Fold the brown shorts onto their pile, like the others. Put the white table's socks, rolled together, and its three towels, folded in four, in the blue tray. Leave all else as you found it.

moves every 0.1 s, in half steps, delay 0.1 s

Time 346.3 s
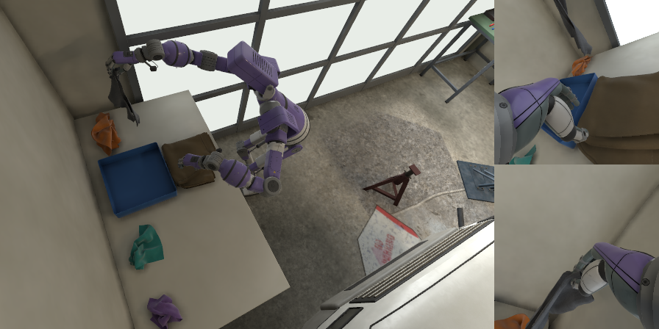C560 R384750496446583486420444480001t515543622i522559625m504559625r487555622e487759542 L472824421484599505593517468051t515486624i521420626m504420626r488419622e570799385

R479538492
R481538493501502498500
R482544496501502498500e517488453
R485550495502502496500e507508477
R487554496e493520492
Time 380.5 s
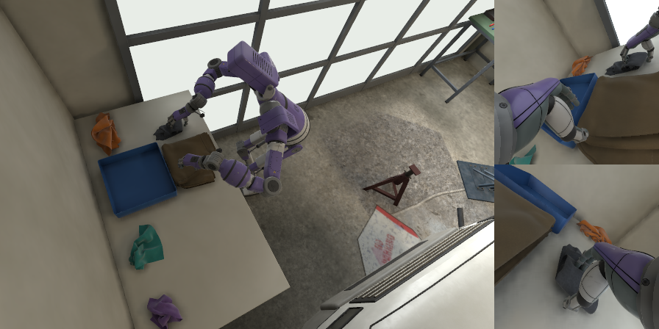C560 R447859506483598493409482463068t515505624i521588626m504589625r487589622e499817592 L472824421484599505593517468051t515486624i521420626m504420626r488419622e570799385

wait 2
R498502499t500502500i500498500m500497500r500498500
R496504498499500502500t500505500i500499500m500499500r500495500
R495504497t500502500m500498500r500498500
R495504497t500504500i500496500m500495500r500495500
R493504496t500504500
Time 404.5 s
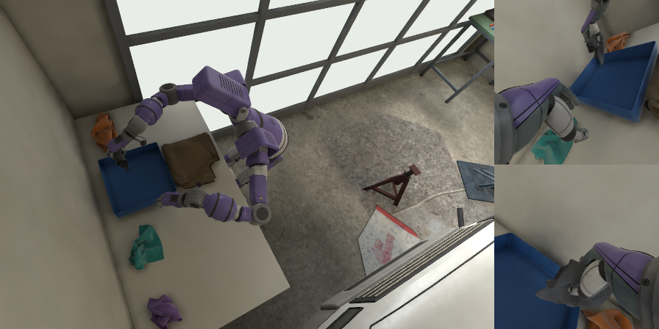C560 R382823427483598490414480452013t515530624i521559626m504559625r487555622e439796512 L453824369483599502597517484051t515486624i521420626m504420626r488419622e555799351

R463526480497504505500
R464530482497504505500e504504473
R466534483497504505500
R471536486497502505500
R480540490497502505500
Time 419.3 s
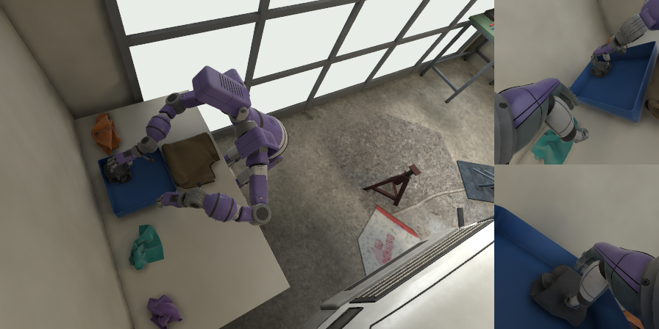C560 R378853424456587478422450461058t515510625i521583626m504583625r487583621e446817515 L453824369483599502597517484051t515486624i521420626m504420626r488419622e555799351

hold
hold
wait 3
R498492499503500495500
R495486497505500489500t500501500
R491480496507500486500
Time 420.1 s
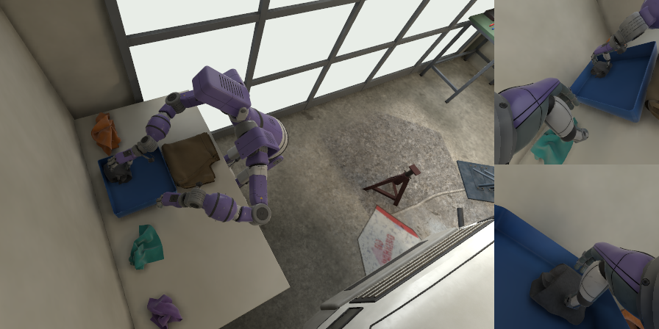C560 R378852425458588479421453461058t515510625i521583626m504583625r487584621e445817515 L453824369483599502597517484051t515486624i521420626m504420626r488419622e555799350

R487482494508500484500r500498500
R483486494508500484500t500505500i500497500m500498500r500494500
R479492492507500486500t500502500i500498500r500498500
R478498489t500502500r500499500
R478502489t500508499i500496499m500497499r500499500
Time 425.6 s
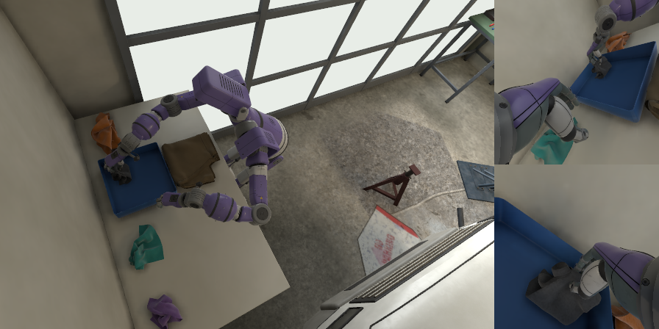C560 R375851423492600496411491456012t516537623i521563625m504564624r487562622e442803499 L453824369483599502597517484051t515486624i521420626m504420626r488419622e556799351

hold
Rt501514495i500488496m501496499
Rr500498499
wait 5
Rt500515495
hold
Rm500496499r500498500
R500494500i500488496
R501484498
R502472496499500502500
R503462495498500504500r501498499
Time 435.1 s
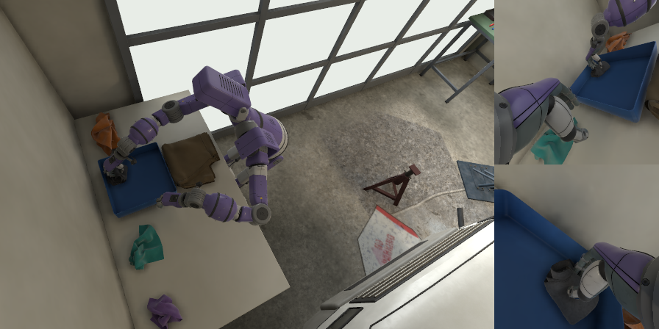C560 R375855420500600501412501452027t515526624i521568625m504568625r487567622e445801487 L453824369483599502597517484051t515486624i521420626m504420626r488419622e555799350

R500494500497500505500t499492500i500504500m500505500r500506500
R502492501496500507500m500503500r500503500
R502488501496500507500t500494500i500504500m500505500r500505500e491498527
R501484503496500507500t501500500
R502478501496500509500t501500500i500504500m500504500r500504500
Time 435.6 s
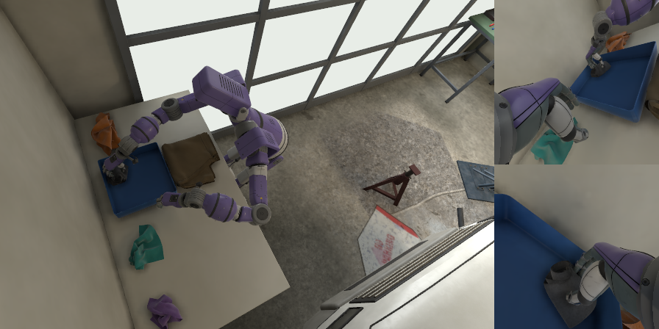C560 R375854420496600498412495452042t514516624i521573625m504573625r487574622e444802493 L453824369483599502597517484051t515486624i521420626m504420626r488419622e555799350

R504476502495500511500i500503500m500503500r500503500
R504472502493500510500t500499500
R502468501494500508500
R502464501496500509500i500501500m500501500
R504464502496500509500i499500500m501500500
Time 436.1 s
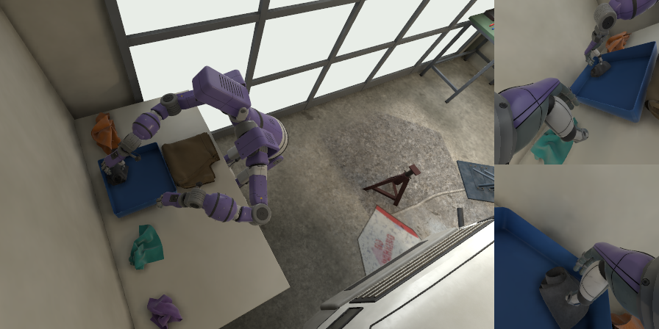C560 R376847420487599493413485453047t515516624i521578625m504578625r487578622e442801500 L453824369483599502597517484051t515486624i521420626m504420626r488419622e555799350

R504464504496504507500
R504466506497508505500t500501500r500499500
R502466510497510505500t500505500i500498500m500498500
R501470516498508504500t500502500i501498500r500498500
R500470522498508504500t500505500i501497500m499498500e493484523
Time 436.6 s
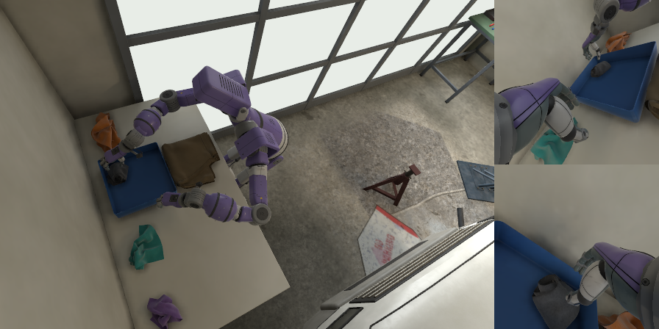C560 R376837421479597491412477458044t515518624i520577625m505577625r487577622e440799505 L453824369483599502597517484051t515486624i521420626m504420626r488419622e555799350

R501474525498510504500t500499500i501500500m499500500
R503476526498510504500t500499500i500499500m500499500
R501478530499508502500t500500499r500499500
R500478531499508502500t500501500
R499482529498508504500t500499500r500499500
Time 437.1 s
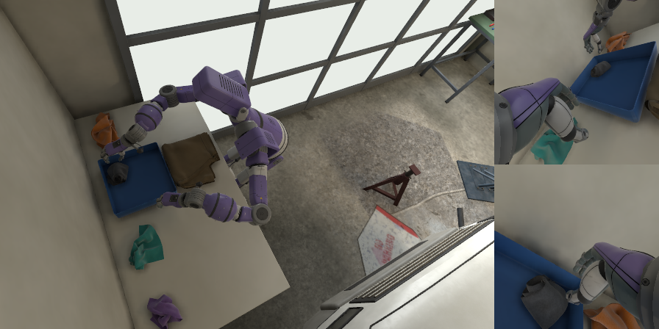C560 R376831428476597491410475465041t515519624i521575625m504575625r487576622e439797511 L453824369483599502597517484051t515486624i521420626m504420626r488419622e555799350

R500488522t500504500i500498500m500498500
R501492516500504500500t500500501i499500500m500499500
R500496509t500500501i499500500
Rt500499500i500501500
Ri501500500
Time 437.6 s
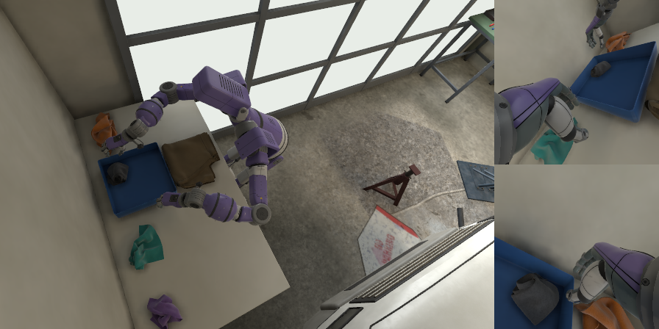C560 R376827433474596492409473470039t515520625i520574625m504574625r487575622e439796515 L453824369483599502597517484051t515486624i521420626m504420626r488419622e555799350

hold
R499500502
R497500514501504503500
R494502530503510504500
R490504547504514502500
R486504556506518501500
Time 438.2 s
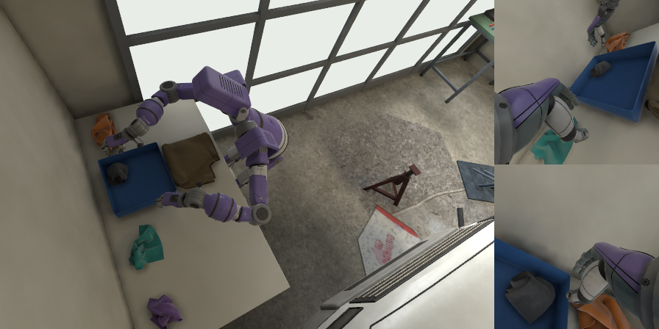C560 R375828437473596494408472473039t515520624i521574625m504574625r487575622e439796517 L453824369483599502597517484051t515486624i521420626m504420626r488419622e555799350

R487506558505522503500e501496525
R487510558505524503500
R485514557505526503500
R485520553507526504500r500499500
R484528546510526503500
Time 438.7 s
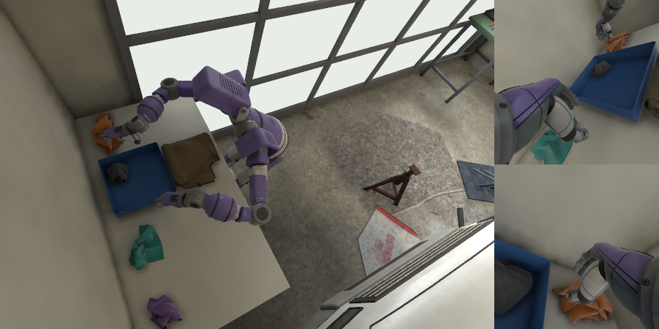C560 R371830453470595504405471491039t515520624i521574625m504574625r487575622e439797522 L453824369483599502597517484051t515486624i521420626m504420626r488419622e555799350

R485540539510524503500t500501500
R488550530508522502500i500499500
R490556524507520504500
R493560519507516504500e503520481
R494558513506514501500m500499500e505518480
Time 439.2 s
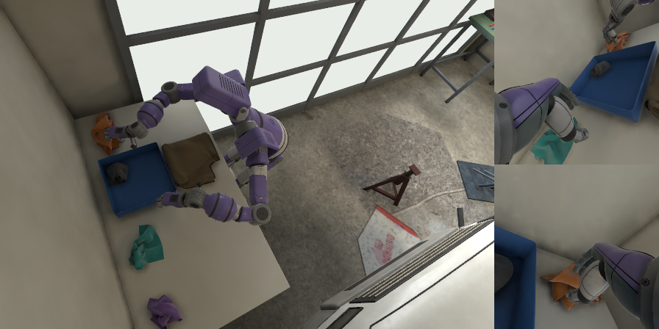C560 R368843462470594518406468509038t515520624i521573625m504574625r487574622e440802519 L453824369483599502597517484051t515486624i521420626m504420626r488419622e555799350

R496546509504512502500e503516479
R498530504504508502500
R499518502
hold
hold
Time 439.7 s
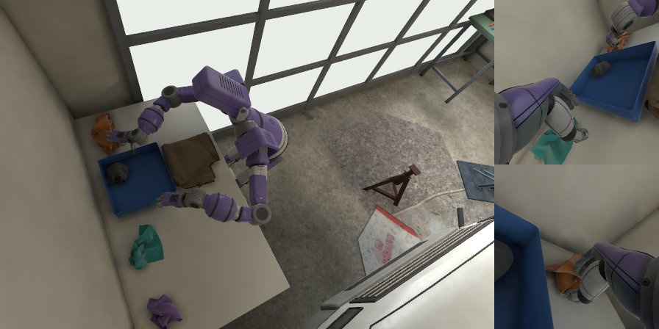C560 R367851464471593522407467514038t515520624i521573625m504573625r487574622e441805516 L453824369483599502597517484051t515486624i521420626m504420626r488419622e555799350

hold
R501506498
R501514498t500501500r500499500
R501522498i500499500
R501526498i499500500
R499528497i500499500
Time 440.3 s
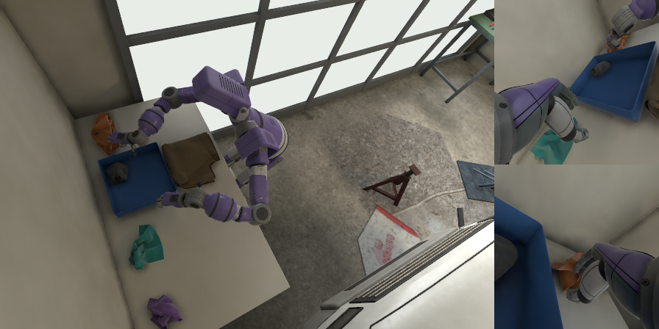C560 R368854463471593522407467514037t515521624i521573625m504573625r487573622e441807515 L453824369483599502597517484051t515486624i521420626m504420626r488419622e555799350

R499528497499500502500
R501522498
R501514498
hold
R500502500
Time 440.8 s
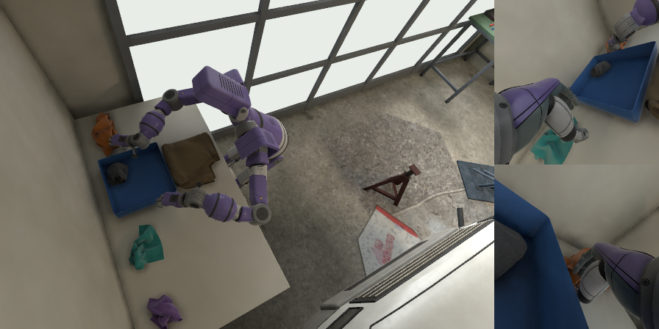C560 R368859463470593522407467514036t515521624i521572625m504573625r487573622e442809514 L453824369483599502597517484051t515486624i521420626m504420626r488419622e555799350

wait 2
R497502501t500502500i500498500m500497500r500497500
R496504500499500497500t500505499m500498499r500494500
R496504500t500502500m500498500r500497500
R496502500t500504500i500496500m500495500r500496500
R497502501i500496500m500496500
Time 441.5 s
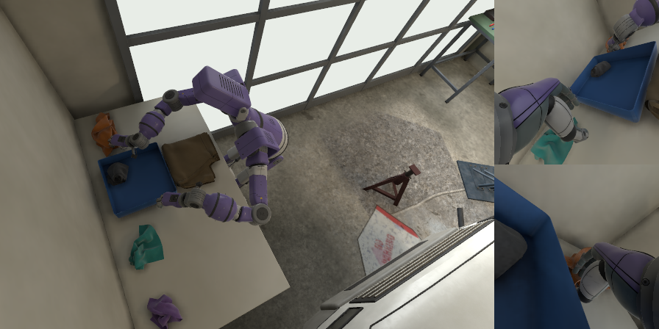C560 R367860463471593522406468514031t515524624i521570625m504571625r487569622e442810513 L453824369483599502597517484051t515486624i521420626m504420626r488419622e555799350

R497504501501498498500t500504500i500496500m500495500r500495500
R495504502t500504500i500496500m500496500
Rt500504499i500497499m500499499r500496500
R497504501499500502500t501512497i499493498m500497499r500496500
R497504501500500504500t501514496i499492498m500496499
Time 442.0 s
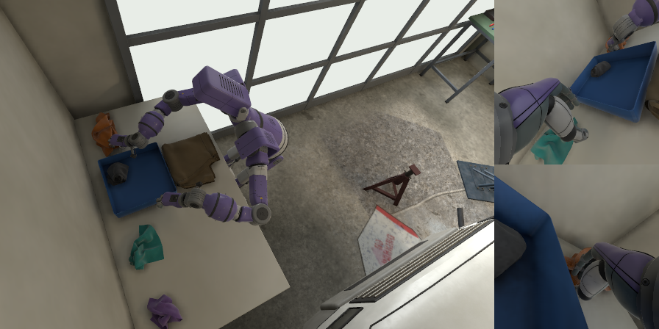C560 R366860463472593522406468513020t515530624i521565625m504564625r487563622e442809513 L453824369483599502597517484051t515486624i521420626m504420626r488419622e555799350

R497504501501500507500t499500501i500498501m500497501r500497500
R497502501501500507500t499496502i501500501m500497501r500496500
R497502501501500507500t499496503i501499501m500497501
R497500501501500507500t500501501i500497500m500495500r500496499
R498502499501500507500t500503501i500497501m500495500r500494499
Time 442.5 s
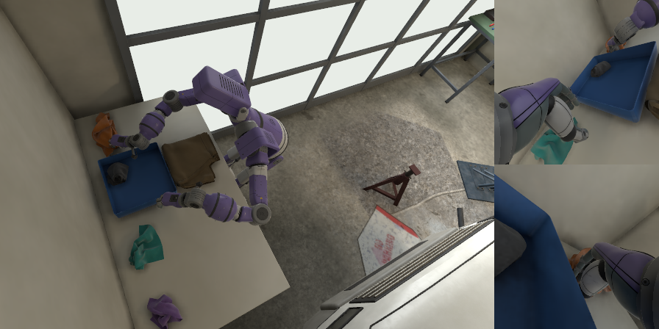C560 R365861463467592522408463513009t515535624i521560625m504560625r487557622e443811513 L453824369483599502597517484051t515486624i521420626m504420626r488419622e555799350

Rt500505500i500496500m500495500r500494500
Rt500505500i500495500m500495500r500495500
Rt500506500i500494500m500495500r500495500
Rt500506500i500494500m500494500
Rt500507499i500493498m500493499
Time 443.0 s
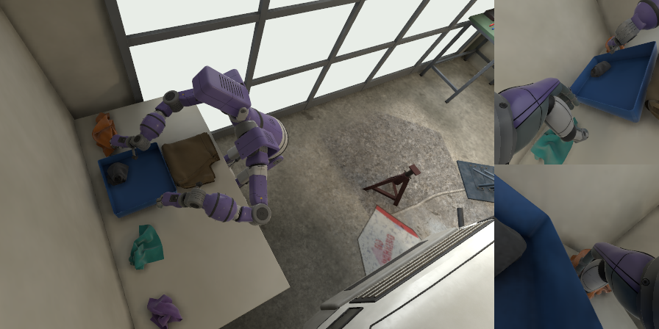C560 R365861463464590522409460513000t515540625i521555626m504553626r487549622e443811513 L453824369483599502597517484051t515486624i521420626m504420626r488419622e555799350

Rt500507497i499494498m500496498
Rt502517493i499490496m500495496
R504496502t503525489i498486494m501493495
R506488505t504526489i498484493m501492496
R508480506t504524489
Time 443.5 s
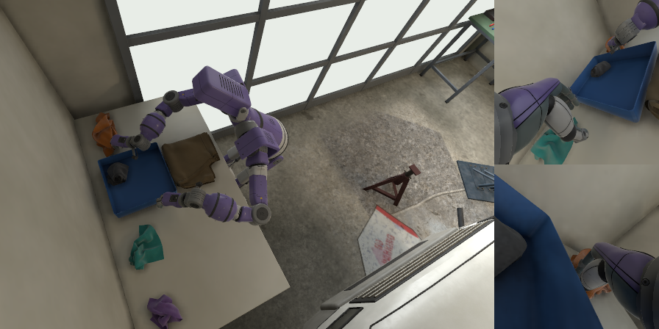C560 R365861463464590522409460513000t514546624i521552626m504549625r487547622e443811514 L453824369483599502597517484051t515486624i521420626m504420626r488419622e555799350

R511476505
R513474504e495484515
R513472506
R513472506
R513474509
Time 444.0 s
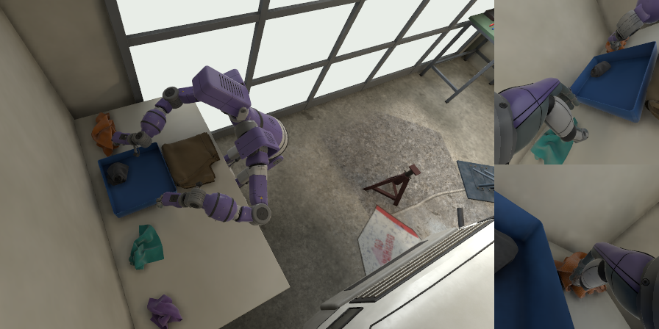C560 R368854464463590522409460513000t514547624i522552626m505549625r487547622e442808518 L453824369483599502597517484051t515486624i521420626m504420626r488419622e556798351

R511478505t501501499i499495498m500500499r500504500
R507484504
R504492502t501503499
Rt501506498i499494498
Rt501501499i500497499m499500500
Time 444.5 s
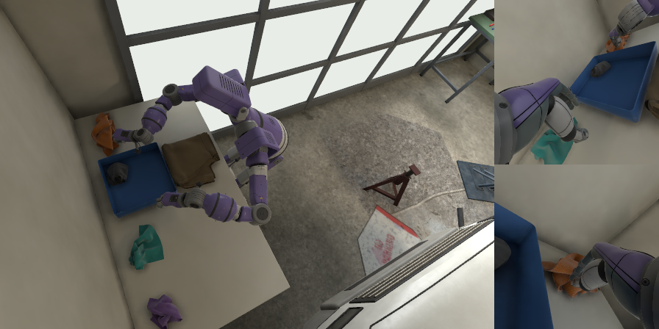C560 R370850466464590522409460513000t514545624i522552626m504550625r487551622e442807521 L453824369483599502597517484051t515486624i521420626m504420626r488419622e556799351

Rt500500499
hold
Rt500502499
hold
R500500500500502500500
R498500499499506497500t500499500i500501500m500502501r500502500
R496500500496512494500t500495500i500503500m500505500r500503500
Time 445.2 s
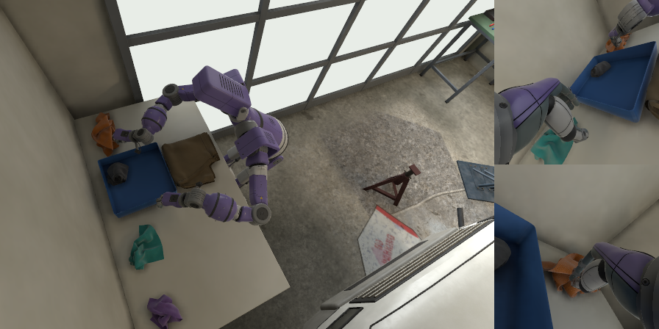C560 R370850466464590523409460513000t514544623i522552626m503550625r487551622e442807521 L453824369483599502597517484051t515486624i521420626m504420626r488419622e556799351

R496500500494516490500t500487500i500510500m500511500r500508500
R496500500493518488500t500494500i500504500m500504500r500504500
R494500499493520488500t500492501i500507500m500507501r500507500
R491500500495520488500i499504500r500505500
R491502500494520490500t501491501i499509500m500510500r500510500
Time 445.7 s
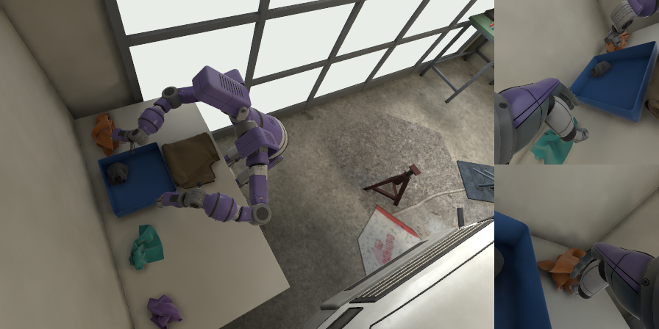C560 R370850466475594522409469528009t514534624i522559626m503558625r487559621e441806514 L453824369483599502597517484051t515486624i521420626m504420626r488419622e555799351

R491502500492520489500t501497500i499503500m500503500r500503500
R493502501492520489500t501495500i500505500m501506500r500506500
R491502500493520488500t500498500i500501500m501502500r500502500
R490502497495520488500t500493500i500507499m500507499r500507500
R490504497495520488500t500498500i500502499m500502499r500502500
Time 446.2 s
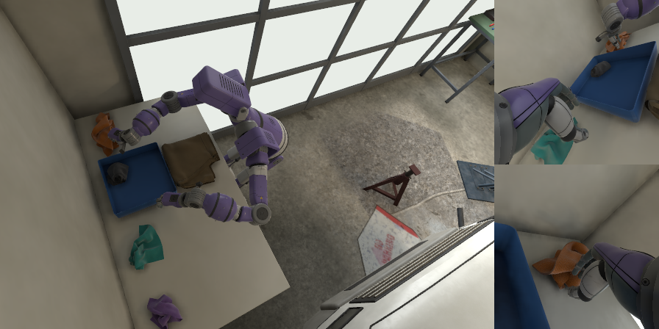C560 R368851466489597519413481546026t515526624i521567626m504568626r487568622e442804505 L453824369483599502597517484051t515486624i521420626m504420626r488419622e555799351

R491504500494520490500t500494500i500507500m500506500r500506500
R491510500494516490500t500490500i500510500m500510500r500510500
R492528498496510494500t500489500i500511500m500511500r500511500
R490540497
R494538499
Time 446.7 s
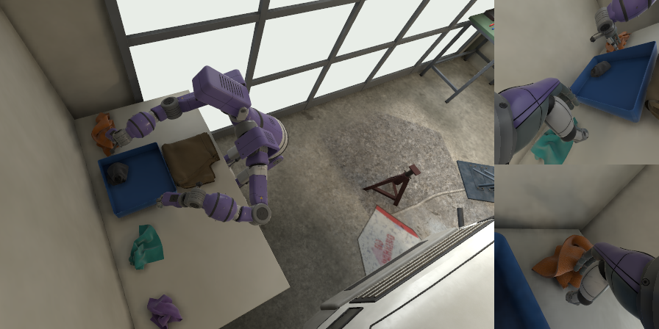C560 R366854465501599515420492559050t515515624i521579625m504580625r487580622e444801492 L453824369483599502597517484051t515486624i521420626m504420626r488419622e555799351

R496524498
R498512499
R500504500
hold
hold
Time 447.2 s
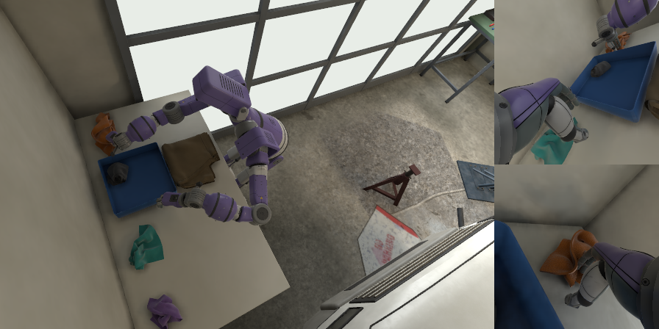C560 R365859465500599515420491560055t515512624i521582625m504583625r487583622e446801486 L453824369483599502597517484051t515486624i521420626m504420626r488419622e556799351

hold
R500504500i500501501
R499506502498498499500
hold
Ri501500500
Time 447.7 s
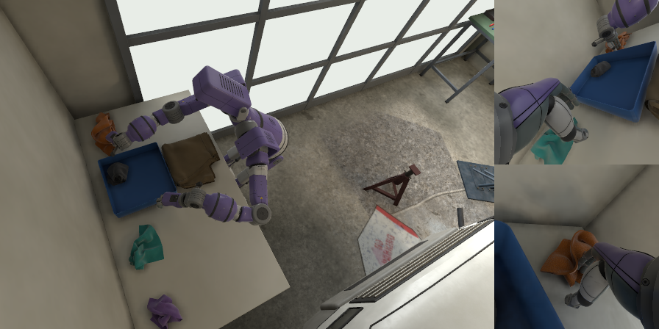C560 R365859465500599515420491559056t515512624i521582626m504583625r487583622e446801487 L453824369483599502597517484051t515486624i521420626m504420626r488419622e556799351

hold
R502506501
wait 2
Rt501503500i500499500r500496500
Rt501511499i500495499m500497500r500495500
R501508503t500503500i500499500m500499500r500497500
Rt500510499i500493500m500496500r500496500
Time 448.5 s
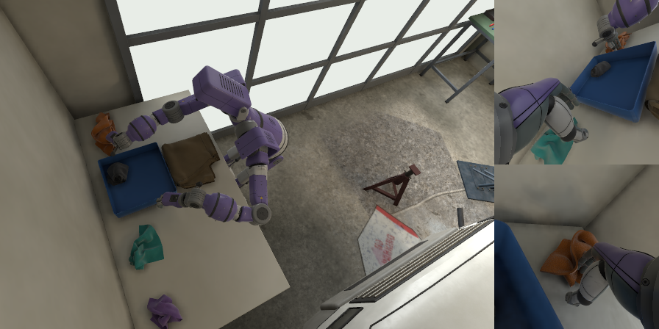C560 R365859465499599515420491559047t515518624i521581625m504581625r487579622e446802488 L453824369483599502597517484051t515486624i521420626m504420626r488419622e556799351

R502506501t500498500i500498500m500498500r500499500
Rt500502500i500497500m500499500r500497500
Rt500508499i500493500m500497500r500497500
Rt500499500i500495500m500496500r500499500
Rt500505500i500495500m500497500r500498500
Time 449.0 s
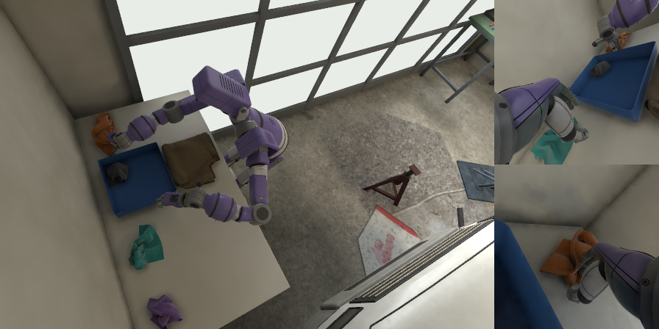C560 R365859465499599515420491559038t515524623i520578625m504577625r487575622e446802488 L453824369483599502597517484051t515486624i521420626m504420626r488419622e556799351

Rt500494501i501498500r500501500
R502508501t500497501r500498500
Rt500503500i500496500m500498500r500495500
Rt500502500i500498500r500498500
R501506498i500495500m500496500r500498500
hold
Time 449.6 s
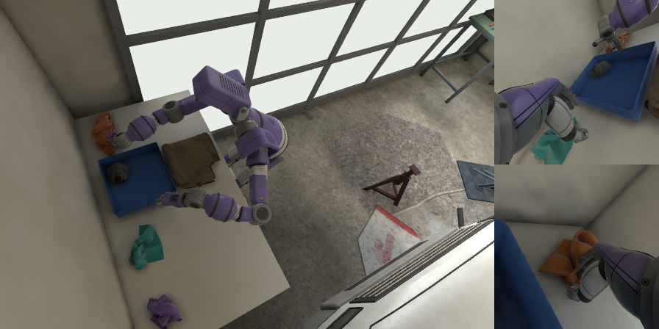C560 R365860466499599515420491559036t515523624i521576625m504573625r487572622e446802488 L453824369483599502597517484051t515486624i521420626m504420626r488419622e556799351

R503506499i500498500m500501500
Rt500509498i500495499m500499500r500497500
Rt499500500i501497500r501500500
Rt500501500i501495500m500496500r500498500
Rt500498501i500496500
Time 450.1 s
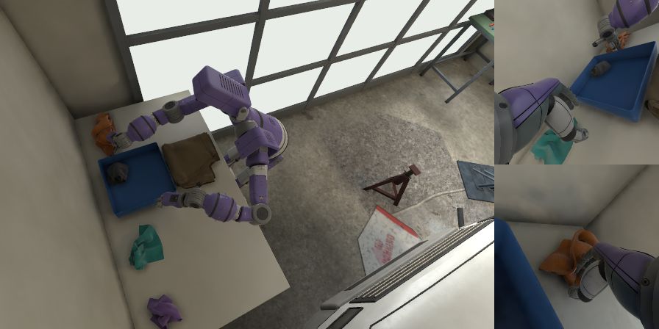C560 R365860465500599515420491559031t515526624i521573625m504571625r488570622e446802488 L453824369483599502597517484051t515486624i521420626m504420626r488419622e556799351

Rt501505499m500499500r500496500
R501506498t500500501m500499500r500499500
Rt500501500r500496500
Rt501507499i500494499m500497500
Rt500501500i501498500m500498500r500499500
